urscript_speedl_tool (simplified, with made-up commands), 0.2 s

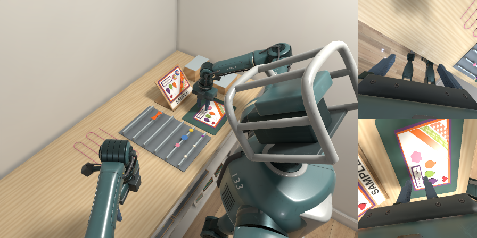R 138 873 949, 0 100 -1, 83 0 -55, 32. L -132 691 363, 0 100 0, 29 0 96, 110. Base. Camera 920, 2 71 70, 100 -2 0

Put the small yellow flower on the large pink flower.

right: speedl(in_tool([-0.210, 0.037, -0.009, 0.00, 0.02, 0.04]), a=5)
right: rq_move(182)
left: speedl(in_tool([0.000, 0.000, 0.000, 0.00, 0.00, 0.00]), a=5)
left: rq_move(0)
set_base([0.000, 0.000, 0.00])
